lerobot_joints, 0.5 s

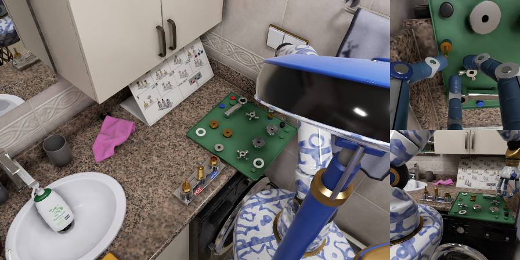R joints 6 37 -11 88 8 57 -111, 560 -121 97, -1 1 -100, -2 100 1, 24, tips 0 -20 146, 17 10 146, -17 10 147. Torso joints 569. Base. Camera -260 428 1071, 61 -17 -77, -26 -97 1
{"j1.pos": 6.0, "j2.pos": 36.5, "j3.pos": -11.2, "j4.pos": 88.1, "j5.pos": 8.4, "j6.pos": 56.7, "j7.pos": -110.8, "grip.pos": 17, "thumb_x.pos": 0.0, "thumb_y.pos": -19.9, "thumb_z.pos": 146.3, "index_x.pos": 17.0, "index_y.pos": 10.3, "index_z.pos": 146.3, "middle_x.pos": -17.2, "middle_y.pos": 9.9, "middle_z.pos": 146.8, "t1.pos": 569.4, "forward.pos": 0.0, "left.pos": 0.0, "turn_left.pos": 0.0}

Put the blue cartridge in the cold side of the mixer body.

{"j1.pos": 5.5, "j2.pos": 38.5, "j3.pos": -13.7, "j4.pos": 85.4, "j5.pos": 10.0, "j6.pos": 57.2, "j7.pos": -109.4, "grip.pos": 16, "thumb_x.pos": 0.0, "thumb_y.pos": -19.9, "thumb_z.pos": 146.3, "index_x.pos": 17.1, "index_y.pos": 10.4, "index_z.pos": 146.2, "middle_x.pos": -17.2, "middle_y.pos": 10.0, "middle_z.pos": 146.7, "t1.pos": 569.5, "forward.pos": 0.0, "left.pos": 0.0, "turn_left.pos": 0.0}
